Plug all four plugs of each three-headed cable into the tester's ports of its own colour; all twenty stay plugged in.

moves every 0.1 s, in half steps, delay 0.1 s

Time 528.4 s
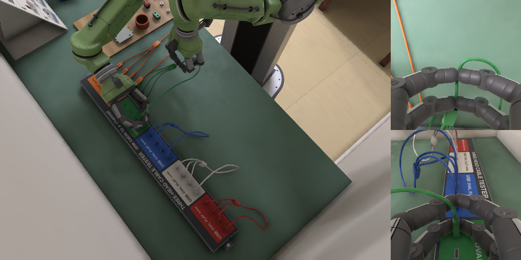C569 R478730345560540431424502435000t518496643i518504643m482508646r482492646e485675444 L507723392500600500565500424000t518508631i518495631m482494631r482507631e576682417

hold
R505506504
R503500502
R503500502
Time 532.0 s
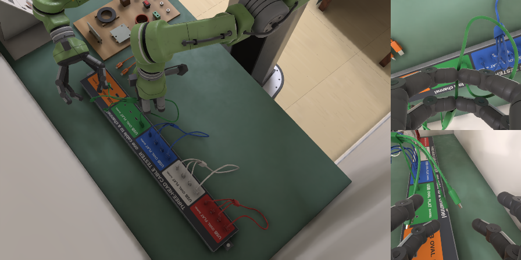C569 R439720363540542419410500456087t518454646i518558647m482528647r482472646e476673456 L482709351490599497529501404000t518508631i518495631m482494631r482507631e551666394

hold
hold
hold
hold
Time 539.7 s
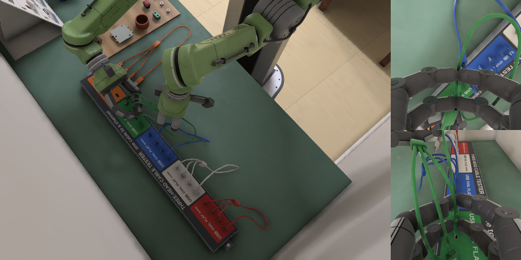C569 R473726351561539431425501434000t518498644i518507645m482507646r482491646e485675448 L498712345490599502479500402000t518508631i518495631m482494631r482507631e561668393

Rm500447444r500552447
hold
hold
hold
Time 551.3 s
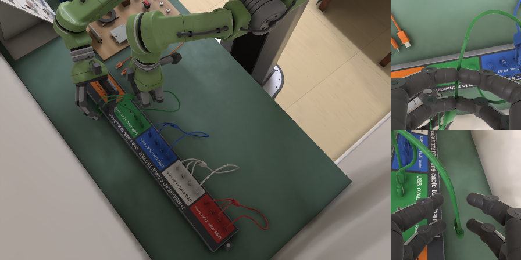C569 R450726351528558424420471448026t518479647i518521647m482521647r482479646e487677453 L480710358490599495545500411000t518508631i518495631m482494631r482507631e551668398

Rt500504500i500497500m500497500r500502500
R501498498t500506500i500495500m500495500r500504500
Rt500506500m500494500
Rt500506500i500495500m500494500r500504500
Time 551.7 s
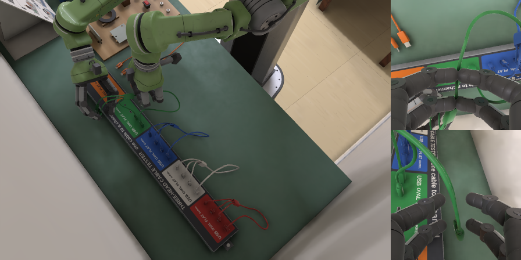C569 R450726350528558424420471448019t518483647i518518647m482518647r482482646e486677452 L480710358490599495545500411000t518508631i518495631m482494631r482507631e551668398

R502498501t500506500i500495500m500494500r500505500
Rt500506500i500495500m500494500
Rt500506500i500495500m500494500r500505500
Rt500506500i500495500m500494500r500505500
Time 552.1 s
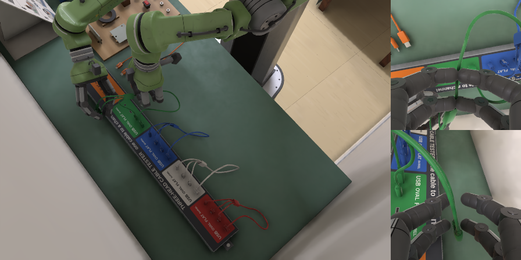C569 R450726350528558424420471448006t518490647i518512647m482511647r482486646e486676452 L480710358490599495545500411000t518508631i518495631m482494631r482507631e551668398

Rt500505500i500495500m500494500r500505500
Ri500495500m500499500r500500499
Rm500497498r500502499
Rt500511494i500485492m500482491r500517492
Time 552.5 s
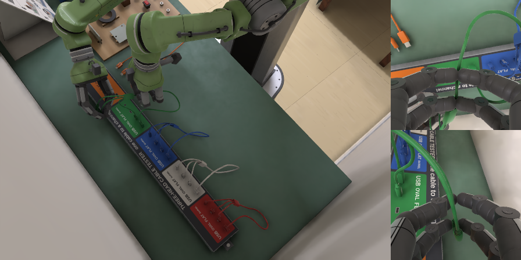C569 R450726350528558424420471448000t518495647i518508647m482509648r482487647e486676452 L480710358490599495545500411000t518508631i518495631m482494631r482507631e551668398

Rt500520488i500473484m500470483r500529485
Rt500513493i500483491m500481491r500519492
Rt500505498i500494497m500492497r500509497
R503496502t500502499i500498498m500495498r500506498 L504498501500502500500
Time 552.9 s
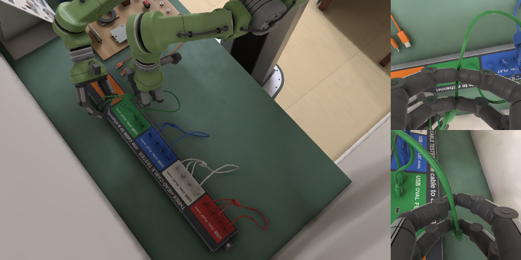C569 R450726350528558424420471448000t518496646i518507646m482507647r482489646e486677452 L480710358490599495545500411000t518508631i518495631m482494631r482507631e551668398

R515492506499496492500t500501499 L511496495500514500500
R529490511496492482500i500497498 L519496487500528500500
R535490513495490476500 L525496483500536500500
R539494514496490475500 L527498483500538500500
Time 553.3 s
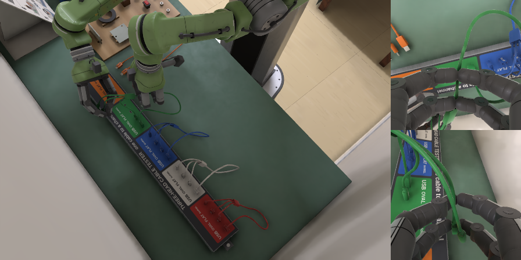C569 R454725352535554424419476446000t518495646i518508646m482508647r482488647e486676453 L483710356490599497533500406000t518508631i518495631m482494631r482507631e553668397

R541496512496488475500 L529500481500538500500
R543502512496488475500 L527504480500538500500
R542504511495490476500 L527506480500538500500
R540506510497492478500 L527506480499538502500
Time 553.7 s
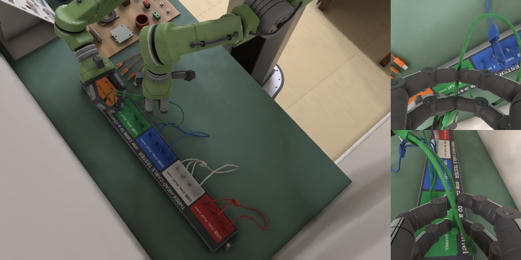C569 R462725354550545426421489440000t518495646i518508646m482508647r482488647e485677452 L488710353489599500506501400000t518508631i518495631m482494631r482507631e556668395

R535508510496492482500 L527508480500536500500
R529510508498494486500 L525512479500536500500
R518508506499496492500t500508496i500488495m500485493r500515494 L516508485500524500500
Rt500525484i500465477m500462474r500538476
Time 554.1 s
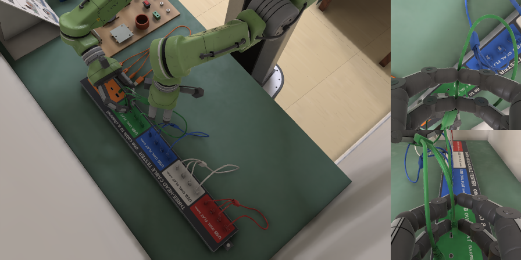C569 R468727356558537427423498437000t518495646i518508646m482508647r482488647e485677452 L493712348489599502481500402000t518508631i518495631m482494631r482507631e558668393

Rt500537468i500451453m500448449r500552451
Rt501540464i500449446m500447442r500554444
R502498501r500554445
Rt501538466i500449447m500448443r500553446
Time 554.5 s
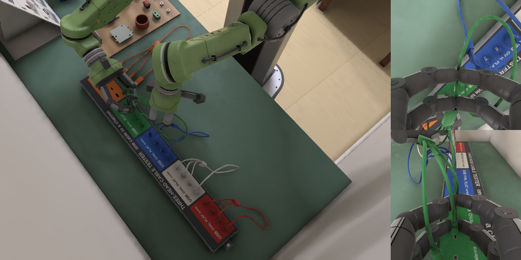C569 R469727356559536428423498436000t518498644i518507645m482506646r482490646e484677452 L493713348489599503479500402000t518508631i518495631m482494631r482507631e558668393

Rm500448444
R503500500
hold
hold
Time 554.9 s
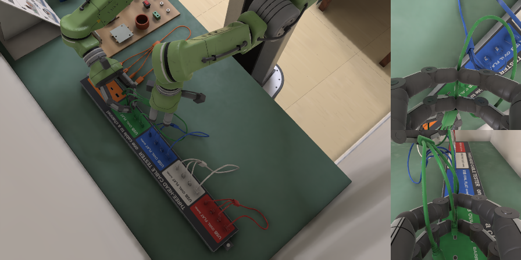C569 R469727356559536428423498436000t519498644i518507645m482506646r482490646e484677452 L493713348489599503479500402000t518508631i518495631m482494631r482507631e558668393

R502498501
hold
R494496498501502506500 L499496504500494500500
R478492493501506513500 L489490515500480500500
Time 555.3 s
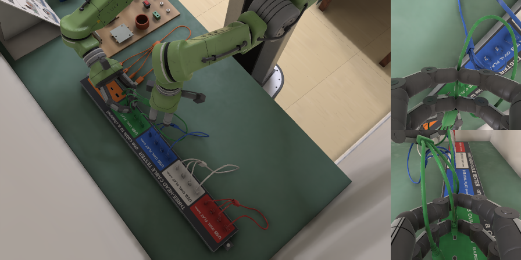C569 R469727356559537428423498436000t519498644i518507645m482506646r482490646e484677452 L493712348489599503480500402000t518508631i518495631m482494631r482507631e558668394

R465488490501508518500 L482486521500468500500
R461488492505508521500 L478488523500462500500
R463492493503508522500 L476490522500462500500
R466494492503510522500 L476494522500462500500
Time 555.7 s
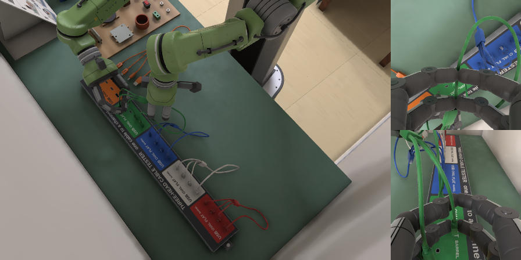C569 R461725354550545426421489440000t519498644i518507645m482506646r482490646e484676452 L489710352489599500502501400000t518508631i518495631m482494631r482507631e556668395

R469496492503510522500 L477494521500462500500
R471496492503510522500 L479494519500462500500
R473502493505510521500t500534471i500452455m500450452r500551454 L479496519500464500500
R474502491505510521500t500529477i500457464m500455461r500546463 L479498519499464502500
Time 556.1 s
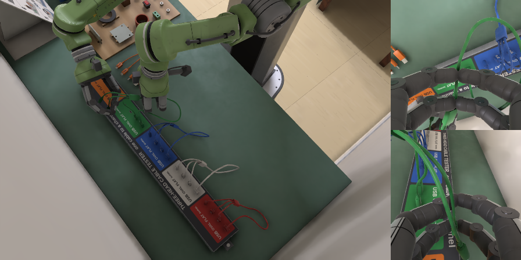C569 R454725352537553424419478445000t519498644i518507645m482506646r482490646e486676452 L483710356490599497529500404000t518508631i518495631m482494631r482507631e553668397

R479502492503508517500t500524483i500464473m500460470r500541472 L483500517499470502500
R490500497500504510500t500518487i500471480m500467478r500534479 L493500510499482502500
Rt500512492i500480488m500474486r500526487 Le498490499
R502498501t500506496i500489494m500483492r500517492
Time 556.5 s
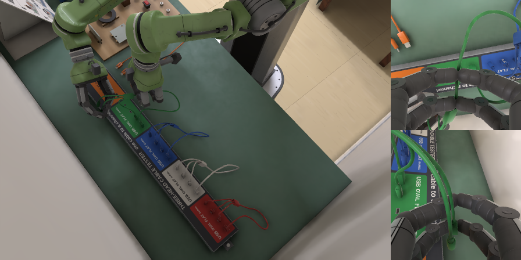C569 R450726350529558423420471448000t519497644i518506645m482506646r482489646e486677452 L480710358490599495546500411000t518508631i518495631m482494631r482507631e551668398

Rt500499499i500500499m500493497r500507497
Rt500498500i500502501m500494498r500506498
Rt500498500i500502501
hold
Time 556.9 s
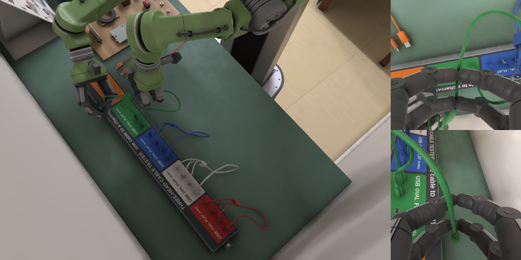C569 R450726350528558423420471448000t519494644i518508645m482507647r482488647e486677452 L480710358490599495545500411000t518508631i518495631m482494631r482507631e551668398

Rt500516490i500478486m500471482r500530483
Rt500531476i500458464m500453459r500548461
Rt500533472i500456457m500450451r500551453
Rt500520484i500469474m500462469r500540470
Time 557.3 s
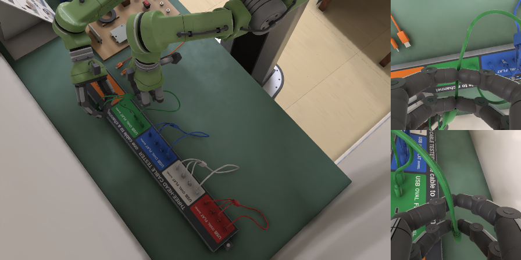C569 R450726350528558423420471448000t519497642i518506643m482506646r482490646e486677452 L480710358490599495545500411000t518508631i518495631m482494631r482507631e552668398

Rt500495499i500497497m500490493r500513493
Rt500478504i500518504m500511500r500493500
Rt500478505i500520506m500514501r500490501
Rt500484504i500518505m500514501r500489501
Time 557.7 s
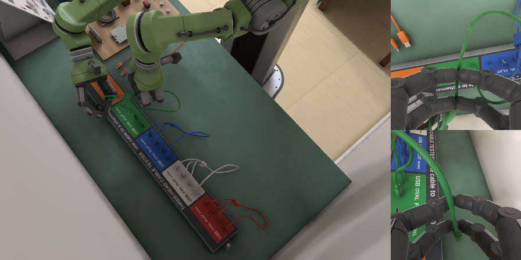C569 R450726350528558423420471448011t519485643i518512644m482511645r482488645e486677452 L480710358490599495545500411000t518508631i518495631m482494631r482507631e552668398

Rt500496501i500507502m500508501r500493501
Rt500501500i500501500m500502500r500498500
Rt500503500i500498499m500499500r500501500
hold
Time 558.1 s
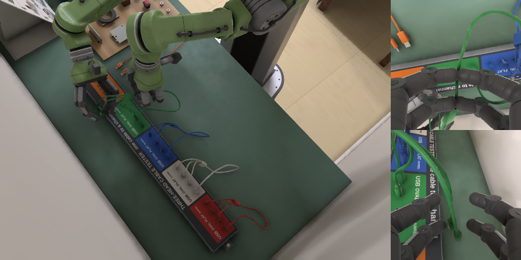C569 R450726350528558423420471448032t519476646i518524647m482521646r482480646e486677452 L480710358490599495545500411000t518508631i518495631m482494631r482507631e552668398

Ri500498499
Rt500502501i500498500m500499500
hold
Ri500498500
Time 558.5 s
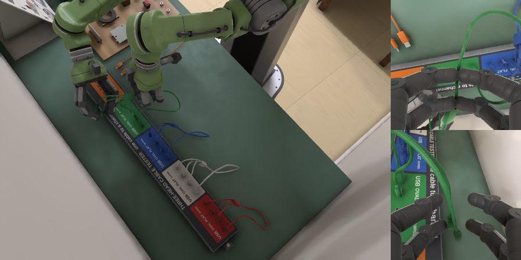C569 R450726350528558423420471448027t519479646i518522646m482520646r482481646e486677452 L480710358490599495545500411000t518508631i518495631m482494631r482507631e552668398

R504498501t500501500i500498500m500497500r500503500
R513500499502496501500t500504500i500496500m500496500r500504500
R518502499503494500500t500505500i500495500m500496500r500504500
R514502498503494500500t500505500i500495500m500495500r500504500
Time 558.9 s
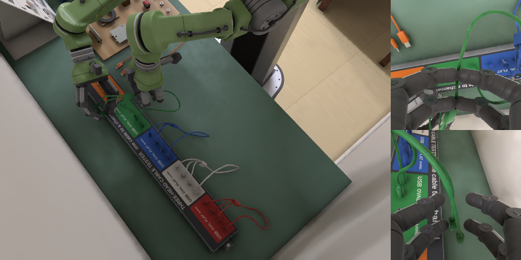C569 R452727350530558425421471446019t519483647i518518647m482516646r482484646e486676452 L480710358490599495545500411000t518508631i518495631m482494631r482507631e552668398

Rt500505500i500495500m500495500r500504500
Rt500505500i500495500r500504500
Rt500505500i500495500m500495500r500504500
Rt500505500i500495500m500495500r500504500
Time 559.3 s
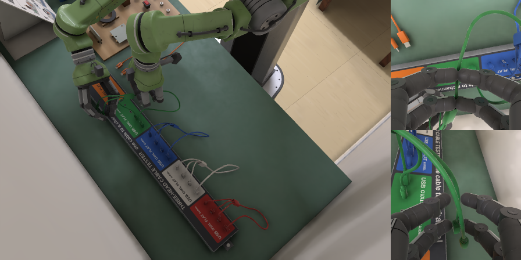C569 R452727350531559425421472445008t519489647i518512647m482511646r482488646e486676451 L480710358490599495545500411000t518508631i518495631m482494631r482507631e552668398

Rt500505500i500495500m500495500r500505500
Rt500505500i500495500m500501500r500500499
Rt500504500i500495500m500501500r500500499
Rt500505497i500491496m500489495r500511495
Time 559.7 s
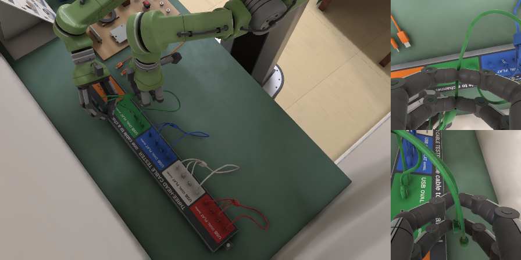C569 R452727350531559425422472445000t519494647i518508647m482511647r482488647e486676451 L480710358490599495545500411000t518508631i518495631m482494631r482507631e552668398

Rt500519488i500471482m500468482r500532483
Rt500523485i500466476m500463476r500537478
Rt500516490i500476485m500472484r500527485
Rt500508495i500486492m500481491r500517492
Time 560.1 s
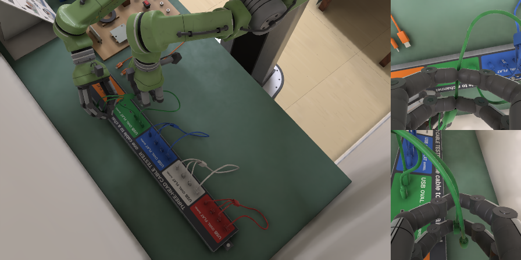C569 R452727350531559425422472445000t519496645i518505646m482509646r482491646e486676451 L480710358490599495545500411000t518508631i518495631m482494631r482507631e552668398

R509496504500500497500t500501499i500496498m500491497r500508498 L508498496500510500500
R521492508501498488500t500498500i500500499m500494498r500504499 L514496488500524500500
R529492511502496484500i500500499r500505498 L520496483500534500500
R533492512503496482500i500500499 L521498481500538500500
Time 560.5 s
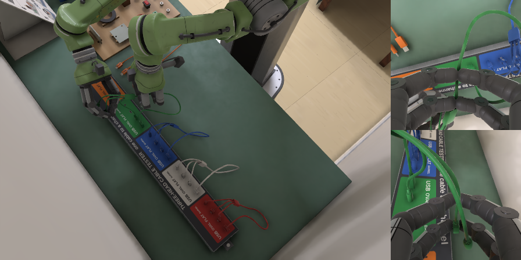C569 R455726351536557426421477444000t519493645i518507645m482509647r482490647e487676452 L482709356490599496532500405000t518508631i518495631m482494631r482507631e553668397

R535496513503496482500 L524500481500538500500
R535498510501496481500t500519489i500474484m500469481r500531481 L521500481500538500500
R535502510501496481500t500533475i500457462m500451458r500548459 L520502480500538500500
R536504512502496484500t500534472i500455456m500449451r500551452 L520504480500538500500
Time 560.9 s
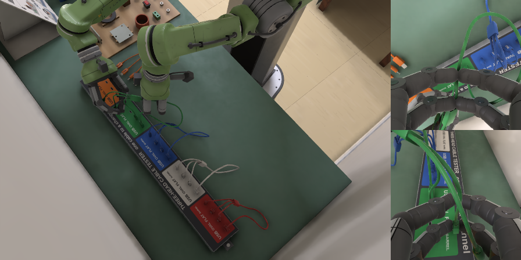C569 R462726354545553428420489442000t519495644i518505644m482508646r482491646e488676453 L486710352489599500505500400000t518508631i518495631m482494631r482507631e555667395

R533504509502496487500t499528478i500461466m500454461r500546462 L519502477500538500500
R527504507501496488500t499522484i500468475m500460470r500540471 L518504479500538500500
R521504505500498490500t499515489i500475483m500467478r500533479 L518506476500538500500
R518506506500498493500t500521485i500468476m500461471r500539472 L515508476499538502500
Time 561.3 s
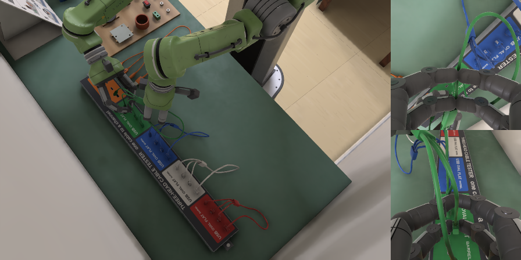C569 R468727355551550430420496440000t518495643i518505643m482508646r482491646e488677453 L490711347490599503478501402000t518508631i518495631m482494631r482507631e556665392

R516506505t500534471i500455454m500448447r500552448 L511506481499528502500
Rt500536469i500454451m500447444r500553445 L508504493500514500500
Rt500536470i500453452r500553446
Rt500536471m500448445 L502498501
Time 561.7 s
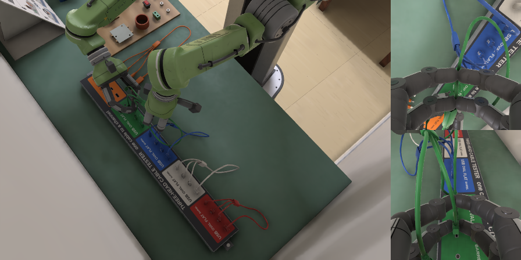C569 R470728355552549430421497439000t519496642i518504643m482507646r482491645e489677454 L491712345490599504465500406000t518508631i518495631m482494631r482507631e556665391

hold
hold
Ri500452452
Rt500536471
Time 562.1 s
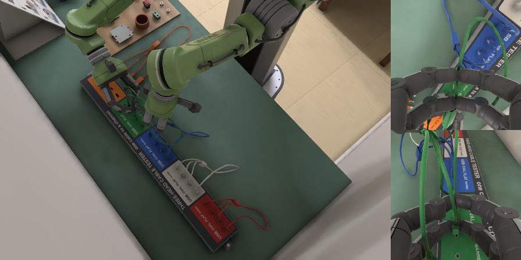C569 R470728356552549430421497439000t519496642i518504643m482507646r482491645e489677454 L491712345490599504465500406000t518508631i518495631m482494631r482507631e556665391

Rt500537471
hold
hold
Rt499537470i500451451
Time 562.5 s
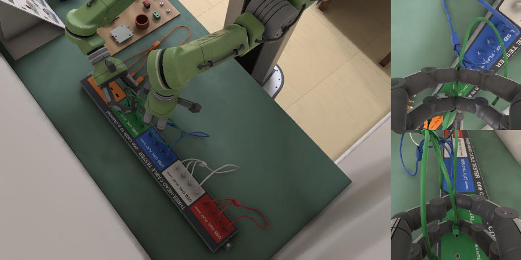C569 R470728356552549430421497439000t519496643i518505643m482507646r482491645e489677454 L491712345490599504466500406000t518508631i518495631m482494631r482507631e556665391

hold
R499498502 L502498504500498500500
R487492498499502504500 L497494510500484500500
R474488491500506510500 L492490521500470500500
R468486489499508514500 L488490526500464500500
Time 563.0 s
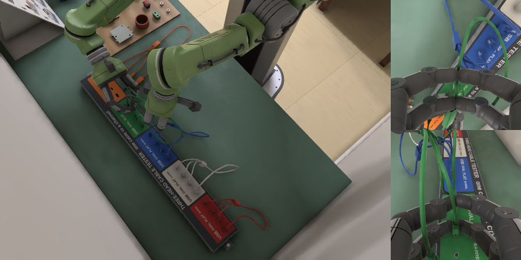C569 R468727355550550430420496440000t518496643i518505643m482507646r482491645e488677453 L490712346489599503472500404000t518508631i518495631m482494631r482507631e556665392

R470490490498508516500 L488492526500462500500
R471492492498508516500 L487494525500462500500
R473494493498508516500t500536470i500452451 L485494524500462500500
R473496493498508516500t500532475i500456459m500451454r500550455 L483494523500462500500
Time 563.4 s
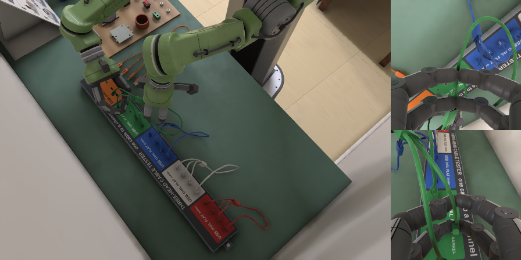C569 R461726353541554427418487445000t518496643i518505643m482507646r482491645e488677453 L487710351489599500499500400000t518508631i518495631m482494631r482507631e555667395

R476500492499508514500t500527481i500461468m500455463r500545464 L482494524500462500500
R478502493499506514500t500521485i500467476m500461471r500539472 L483498523500462500500
R480502493499506514500t500515490i500475483m500468479r500532480 L483498520500462500500
R482504494498508513500t500509494i500483490m500476486r500525487 L483498520500462500500
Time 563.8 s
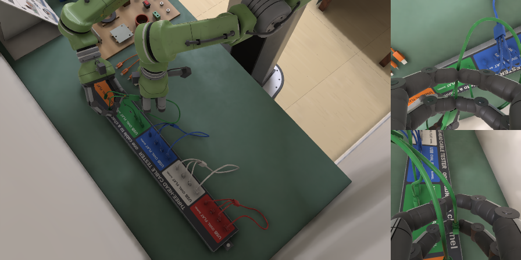C569 R455726351532557424417478448000t518496643i518505643m482507646r482491646e489677453 L483710355490599497526500404000t518508631i518495631m482494631r482507631e553668397

R486506495498508513500t500503498i500493497m500484493r500516494 L484498518502466501500
R491504499t500496501i500504502m500494498r500506498 L491498513500478503500
Rt500496501i500505502m500495498r500505498
hold
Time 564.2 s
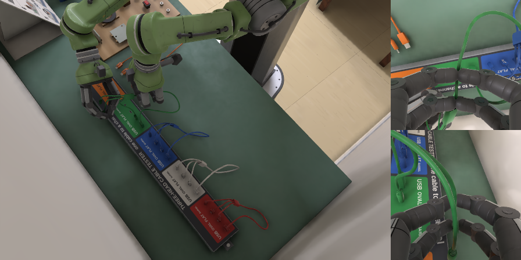C569 R452727350524558423417471452000t518492644i518506644m482509647r482490647e489678454 L480710358490599495545500411000t518508631i518495631m482494631r482507631e551669398

Rt500507497i500491495m500483492r500517492 L503498500
Rt500525485i500467476m500461472r500539473
Rt500537471i500453453m500448448r500553449
Rt500533472i500456456
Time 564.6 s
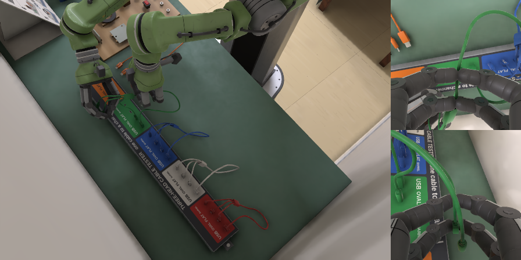C569 R452727350524559423417471452000t518495642i518505642m482508646r482491646e489678454 L480710358490599495545501411000t518508631i518495631m482494631r482507631e551669398

Rt500527479i500462467m500453459r500547460
Rt500521485i500468475m500458468r500542469
Rt500515490i500475483m500465477r500535477
Rt500509494i500483490m500472484r500528484
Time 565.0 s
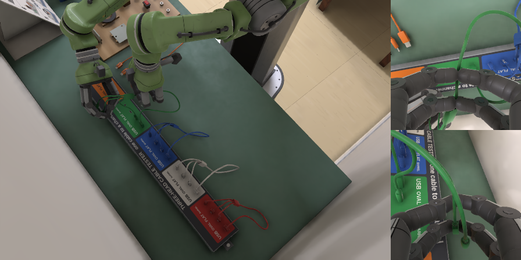C569 R452727350524559423417471452000t518496641i518505642m482508646r482491646e489678454 L480710358490599495545501411000t518508631i518495631m482494631r482507631e551669398

Rt500503498i500492496m500481491r500519491
Rt500496501i500502501m500490496r500510496
Rt500494502i500507503m500495498r500505498
hold
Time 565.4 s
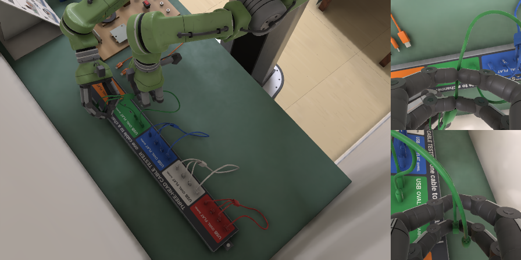C569 R452727350524559423417471452000t518492642i518506643m482509647r482490647e489678454 L480710358490599495545501411000t518508631i518495631m482494631r482507631e551669398

Rt500501500i500501501m500490496r500509496
Rt500473503i500523503m500514500r500487500
Rt500471503m500512498r500487499
Rt500475502i500521502m500512498r500488498
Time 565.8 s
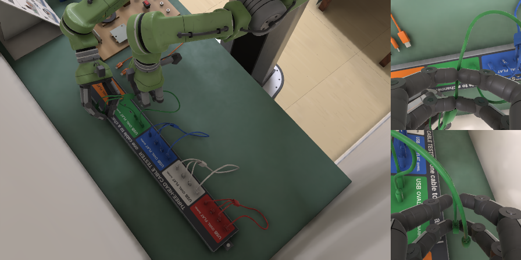C569 R452727350524559423417471452025t518478646i518518647m482513646r482486646e489678454 L480710358490599495545501411000t518508631i518495631m482494631r482507631e551669398

Ri500512500m500507500r500493500
Rt500499500i500505499m500502501r500500501
Rm500499502r500502502
Rr500503501
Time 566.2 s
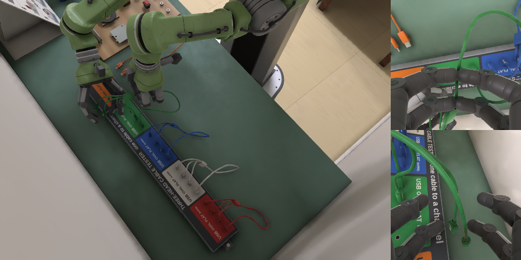C569 R452727350524559423417471452057t518461647i518534647m482522646r482477646e489678454 L480710358490599495545501411000t518508631i518495631m482494631r482507631e551669398

Rt500501500
Ri500499500r500502500
Rt500501500r500501500
hold
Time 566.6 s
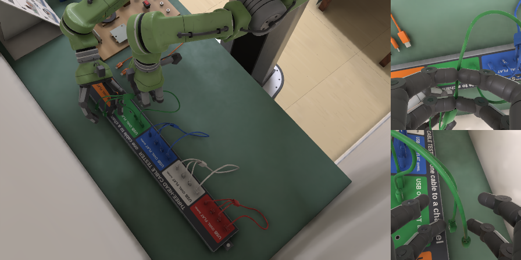C569 R452727350524559423417471452056t518462647i518534647m482520647r482480647e489678454 L480710358490599495545501411000t518508631i518495631m482494631r482507631e551669398

Rt501502500i500499500
hold
hold
hold
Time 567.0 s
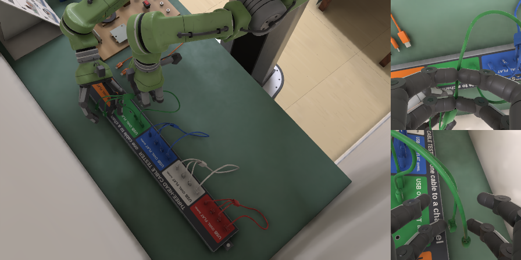C569 R452727350524559423417471452053t519464647i518533647m482520647r482480647e489678454 L480710358490599495545501411000t518508631i518495631m482494631r482507631e551669398

R502498501500498500500
R503496502501490491500
R502492504500480483500
R502488504499472477500
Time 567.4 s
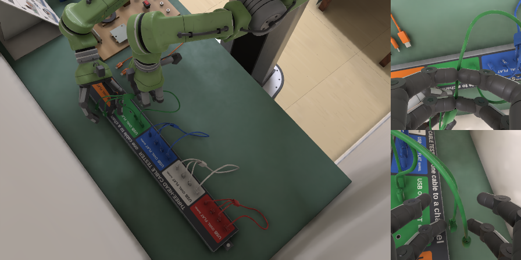C569 R452727350530558424418475448053t519464647i518533647m482520647r482480647e485676451 L481710358490599495545501411000t518508631i518495631m482494631r482507631e551669398

R501488506499472477500
R500490503501484486500
R503494502
hold
